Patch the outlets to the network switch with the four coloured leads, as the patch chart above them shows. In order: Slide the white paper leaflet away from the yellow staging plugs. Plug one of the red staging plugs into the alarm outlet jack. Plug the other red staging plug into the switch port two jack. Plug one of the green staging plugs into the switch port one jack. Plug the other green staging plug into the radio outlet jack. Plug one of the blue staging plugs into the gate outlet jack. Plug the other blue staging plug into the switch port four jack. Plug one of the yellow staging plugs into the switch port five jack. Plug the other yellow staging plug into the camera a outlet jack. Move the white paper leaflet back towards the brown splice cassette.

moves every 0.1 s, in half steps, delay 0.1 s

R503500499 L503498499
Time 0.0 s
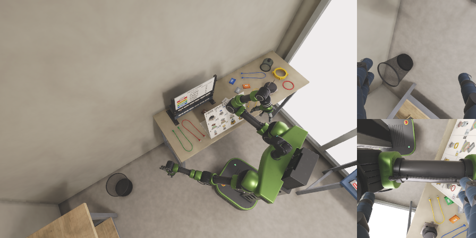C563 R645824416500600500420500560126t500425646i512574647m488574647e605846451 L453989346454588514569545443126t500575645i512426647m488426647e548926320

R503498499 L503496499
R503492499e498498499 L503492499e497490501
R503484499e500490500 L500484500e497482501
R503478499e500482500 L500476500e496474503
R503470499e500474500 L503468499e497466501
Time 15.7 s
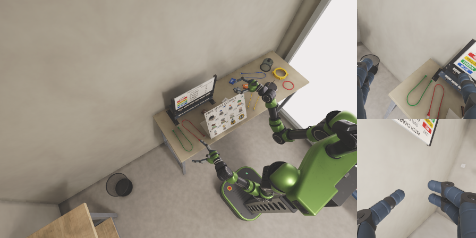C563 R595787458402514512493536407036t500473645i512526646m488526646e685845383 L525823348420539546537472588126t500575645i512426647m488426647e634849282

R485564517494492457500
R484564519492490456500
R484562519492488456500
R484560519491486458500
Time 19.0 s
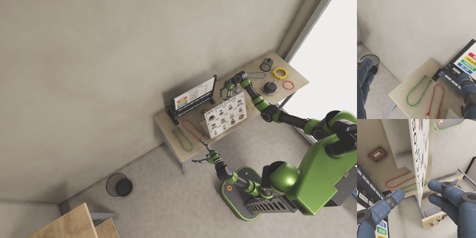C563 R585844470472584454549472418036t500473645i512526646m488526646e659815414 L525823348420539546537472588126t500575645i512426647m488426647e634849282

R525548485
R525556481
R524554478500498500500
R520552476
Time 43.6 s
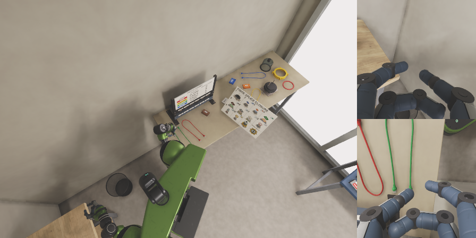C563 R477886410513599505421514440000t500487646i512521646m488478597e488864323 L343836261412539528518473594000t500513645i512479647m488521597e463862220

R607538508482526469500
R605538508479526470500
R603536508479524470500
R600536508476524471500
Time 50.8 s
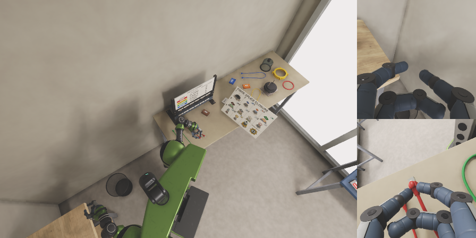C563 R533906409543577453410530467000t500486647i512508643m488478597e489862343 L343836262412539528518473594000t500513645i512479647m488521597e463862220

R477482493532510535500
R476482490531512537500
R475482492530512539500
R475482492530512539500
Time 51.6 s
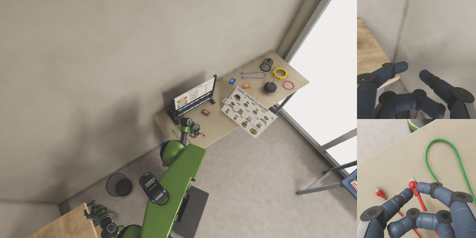C563 R523899407497599483401494486000t500486647i512508643m488478597e490864332 L343836262412539528518473594000t500513645i512479647m488521597e463862220

R470482492523510544500
R470482492520510545500
R468484493518510546500
R468484493518510546500
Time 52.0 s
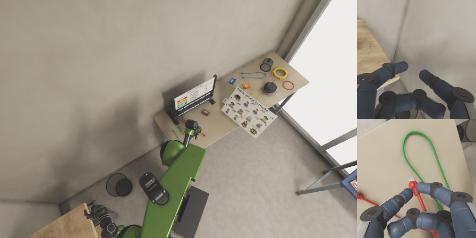C563 R516896407469595498405469490000t500486647i512508643m488478597e490864328 L343836262412539528518473594000t500513645i512479647m488521597e463862220

R468482493517510548500
R468484493515510547500
R472484498511512545500
R476486504509518542500
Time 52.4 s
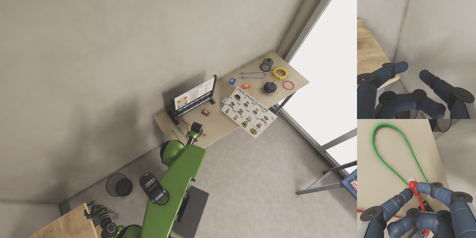C563 R510893406444582510417444491000t500486647i512508643m488478597e489864326 L343836262412539528518473594000t500513645i512479647m488521597e463862220

R486488515506530534500
R495490524502544528500
R503490535498556521500
R512492539495562515500
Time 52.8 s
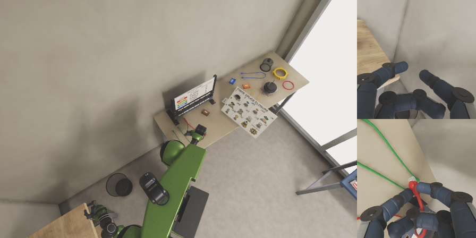C563 R506891409430567524431428501000t500486647i512508643m488478597e489864325 L343836262412539528518473594000t500513645i512479647m488521597e463862220

R520492541493566514500
R525494541492568512500
R530494539494568513500
R534496536494568513500
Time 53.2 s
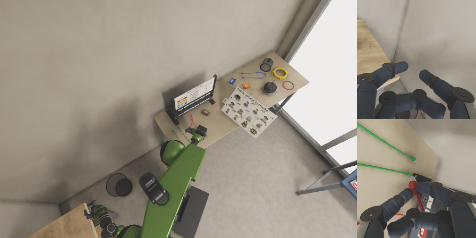C563 R509889417438562548444422529000t500486647i512508643m488478597e489864325 L343836262412539528518473594000t500513645i512479647m488521597e463862220

R539496530493568514500
R541498526491570514500
R545498522491570514500
R547500518492568512500
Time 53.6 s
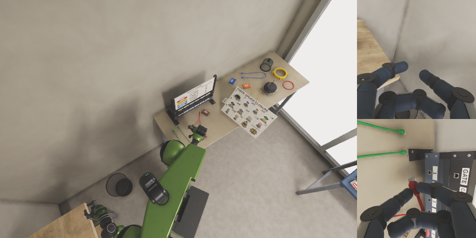C563 R516889423458560568468420551000t500486647i512508643m488478597e489864325 L343836262412539528518473594000t500513645i512479647m488521597e463862220

R549502513492568512500
R547502509494564513500
R531502504496546509500
hold
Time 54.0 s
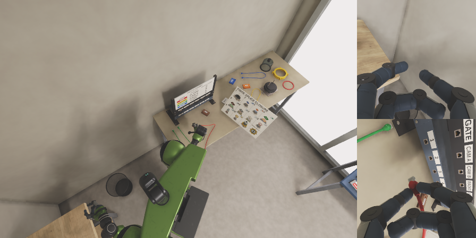C563 R525889427484562577499422563000t500486647i512508643m488478597e489864325 L343836262412539528518473594000t500513645i512479647m488521597e463862220

hold
R501498498
hold
R503498499500500500500
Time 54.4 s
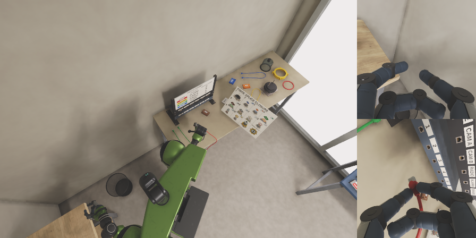C563 R527889427491562578507423563000t500486647i512508643m488478597e489864325 L343836262412539528518473594000t500513645i512479647m488521597e463862220

R514500498498518504500
R531502495496542509500
R542506491492560512500
R546506487492566512500
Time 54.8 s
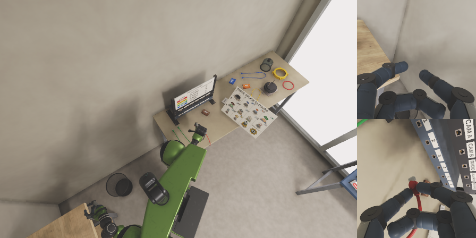C563 R530890427497563577515424563000t500486647i512508643m488478597e489864325 L343836262412539528518473594000t500513645i512479647m488521597e463862220

R546508482492568512500
R546508478492568512500
R542508474491568514500
R539508470493568514500
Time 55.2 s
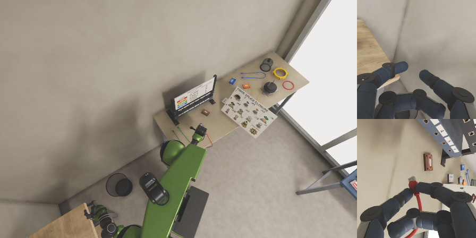C563 R538891424523568570545429554000t500486647i512508643m488478597e489864325 L343836262412539528518473594000t500513645i512479647m488521597e463862220

R534510466493568514500
R532510462492570512500
R527510458491568514500
R524508456491568514500
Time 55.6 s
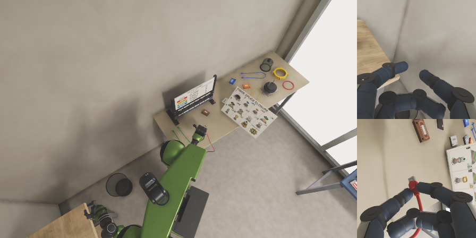C563 R545893418543574552569436533000t500486647i512508643m488478597e489864325 L343836262412539528518473594000t500513645i512479647m488521597e463862220

R518508453491568514500
R513508451492568512500
R507506452494568513500
R503502457497566512500
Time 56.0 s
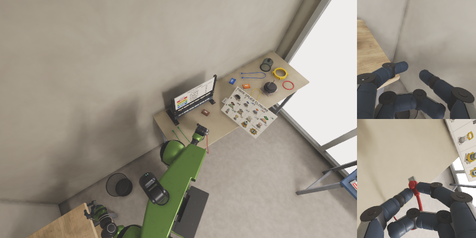C563 R549895409554580527582443504000t500486647i512508643m488478597e489864325 L343836262412539528518473594000t500513645i512479647m488521597e463862220

R502484472503558512500
R502464492511550510500
R503436517521538508500
R504414538530530506500
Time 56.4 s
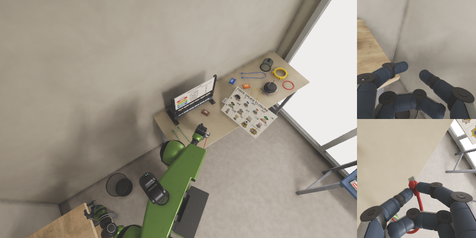C563 R550893404554584508582449472000t500486647i512508643m488478597e489864326 L343836262412539528518473594000t500513645i512479647m488521597e463862220

R506398552537522502500
R508390557541520502500
R505386558540518504500
R504382555541516507500
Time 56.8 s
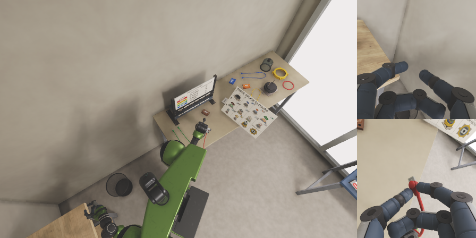C563 R550877412554583516576460450000t500486647i512508643m488478597e492864330 L343836262412539528518473594000t500513645i512479647m488521597e463862220

R502380552541514507500
R499380548541512507500
R497378543542510509500
R492376539541510511500
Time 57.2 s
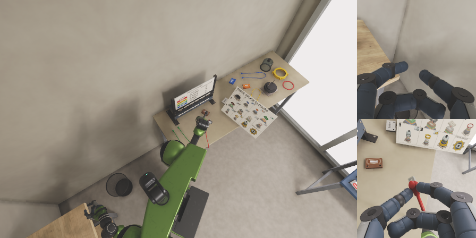C563 R551856422553579531572477435000t500486647i512508643m488478597e497862338 L343836262412539528518473594000t500513645i512479647m488521597e463862220

R492374534541508511500
R489374532539506510500
R490374531539504512500
R490374531538502514500
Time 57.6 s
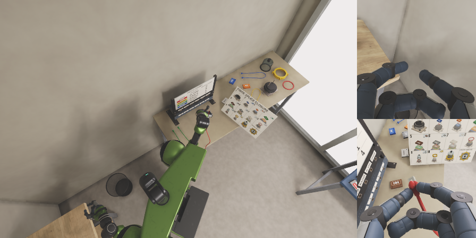C563 R549833430550572548569500428000t500486647i512508643m488478597e503860346 L343836262412539528518473594000t500513645i512479647m488521597e463862220

R490374531536500513500
R489376532535500515500
R487376531532498516500
R486376533531494515500
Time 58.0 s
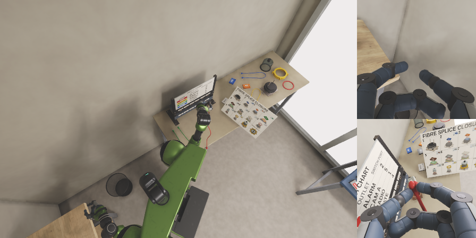C563 R547811436545564562568522430000t500486647i512508643m488478597e511855356 L343836262412539528518473594000t500513645i512479647m488521597e463862220

R487382531528492516500
R491394529524492514500
R492418521519494511500
R496442513512496508500
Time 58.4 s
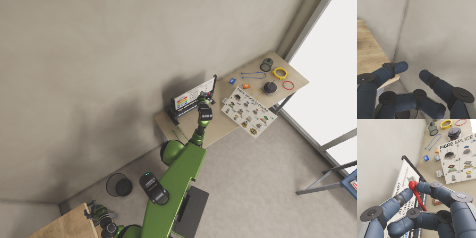C563 R545790443536556574567540437000t500486647i512508643m488478597e520847367 L343836262412539528518473594000t500513645i512479647m488521597e463862220

R497466505506498505500
hold
hold
R499498497
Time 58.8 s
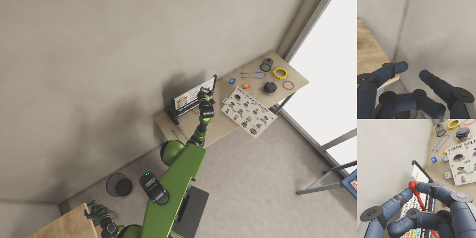C563 R544782445533554578566546441000t500486647i512508643m488478597e523843371 L343836262412539528518473594000t500513645i512479647m488521597e463862220

hold
hold
hold
hold
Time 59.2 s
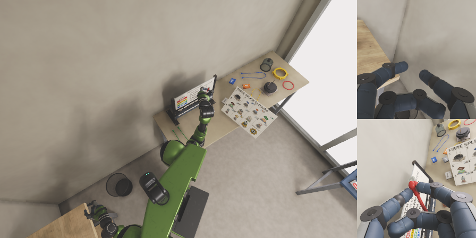C563 R544782445533554578566546441000t500486647i512508643m488478597e523843371 L343836262412539528518473594000t500513645i512479647m488521597e463862220

hold
hold
hold
hold
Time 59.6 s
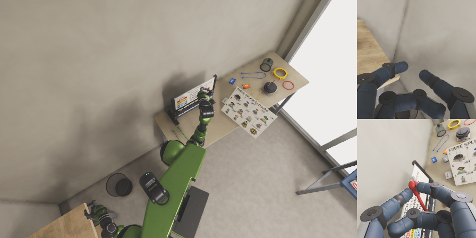C563 R544782445533554578566546441000t500486647i512508643m488478597e523843371 L343836262412539528518473594000t500513645i512479647m488521597e463862220

hold
hold
hold
hold
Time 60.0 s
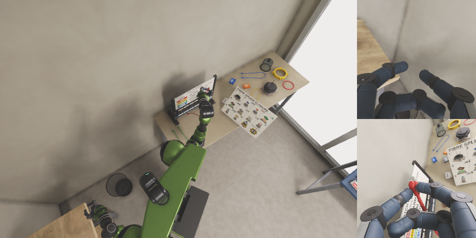C563 R544782445533554578566546441000t500486647i512508643m488478597e523843371 L343836262412539528518473594000t500513645i512479647m488521597e463862220

hold
hold
hold
hold
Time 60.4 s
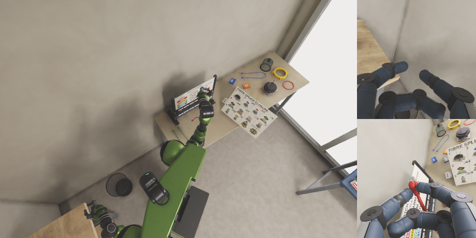C563 R544782445533554578566546441000t500486647i512508643m488478597e523843371 L343836262412539528518473594000t500513645i512479647m488521597e463862220

hold
hold
hold
hold
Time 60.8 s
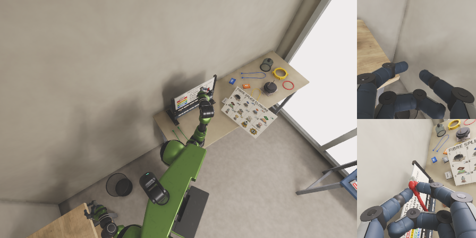C563 R544782445533554578566546441000t500486647i512508643m488478597e523843371 L343836262412539528518473594000t500513645i512479647m488521597e463862220

hold
hold
hold
hold
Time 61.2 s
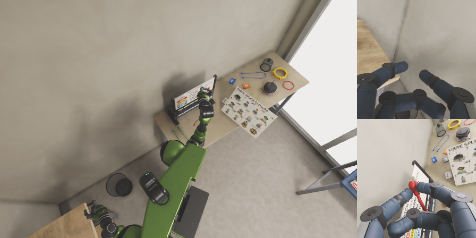C563 R544782445533554578566546441000t500486647i512508643m488478597e523843371 L343836262412539528518473594000t500513645i512479647m488521597e463862220

hold
hold
hold
hold
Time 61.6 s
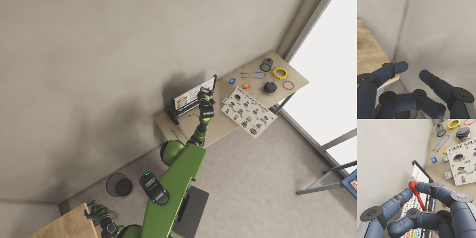C563 R544782445533554578566546441000t500486647i512508643m488478597e523843371 L343836262412539528518473594000t500513645i512479647m488521597e463862220

hold
hold
hold
hold
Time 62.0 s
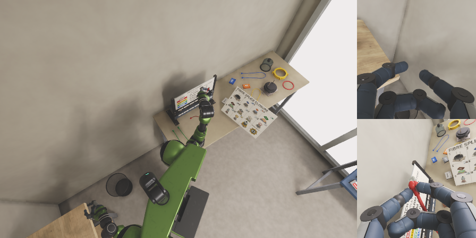C563 R544782445533554578566546441000t500486647i512508643m488478597e523843371 L343836262412539528518473594000t500513645i512479647m488521597e463862220

hold
hold
hold
hold
